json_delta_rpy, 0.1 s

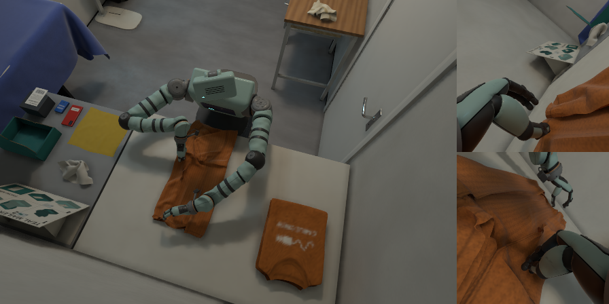R 464 -101 15, 5 1 -100, 99 15 5, 0, tips 10 44 101, 17 34 102, 1 41 105. L 771 -52 49, 36 -51 -78, -45 64 -63, 34, tips 13 -16 104, 18 -63 105, 3 -63 106. Base. Camera 936 275 1315, -40 -11 -91, -29 96 1

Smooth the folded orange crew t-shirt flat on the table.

{"right": {"position": {"x": 1.8, "y": -2.1, "z": 8.9}, "rotation": {"roll": 0.0, "pitch": -0.6, "yaw": 1.0}}, "left": {"position": {"x": -6.3, "y": 8.3, "z": 9.0}, "rotation": {"roll": 1.5, "pitch": 0.8, "yaw": 3.0}, "grip": 0.38, "thumb": {"thumb_x": 0.2, "thumb_y": -3.3, "thumb_z": -0.1}, "index": {"index_x": 0.2, "index_y": 3.4, "index_z": 0.0}, "middle": {"middle_x": 0.1, "middle_y": 3.5, "middle_z": 0.1}}}
